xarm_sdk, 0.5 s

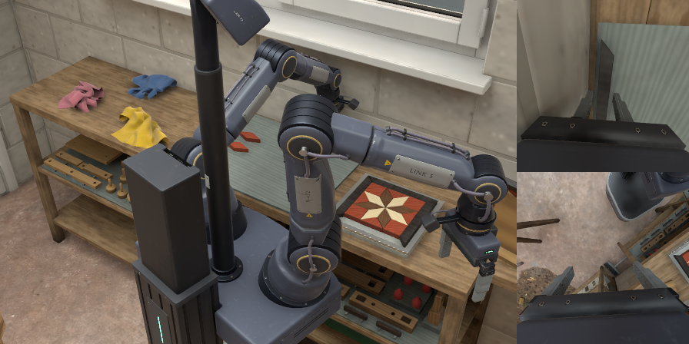R 180 -472 301, -1 0 -100, 44 90 0, 110. L 654 272 61, 17 3 -99, -96 -20 -17, 37. Base. Camera -657 -836 1174, 53 60 -60, 73 -68 -3
right.set_servo_cartesian([179.9, -472.0, 301.3, -179.9, -0.4, 153.8])
right.set_gripper_position(850)
left.set_servo_cartesian([654.4, 271.8, 60.9, -170.1, -0.2, -78.3])
left.set_gripper_position(284)
base.move(0.0, 0.0, 0.0)

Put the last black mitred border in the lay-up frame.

right.set_servo_cartesian([179.9, -471.7, 301.4, -180.0, -0.4, 153.8])
left.set_servo_cartesian([656.0, 271.1, 35.9, -170.1, -0.2, -78.3])
left.set_gripper_position(288)
base.move(0.0, -0.1, 0.0)
